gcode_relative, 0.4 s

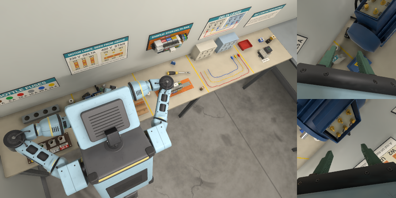R 495 -105 256, 68 20 -71, 22 86 45, 75. L 456 105 212, 65 -24 -72, -74 -43 -51, 55. Base. Camera -122 58 1560, 30 -29 -91, -43 -89 14

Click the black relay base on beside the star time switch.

M100 (base) 2.4 16.2 0.0
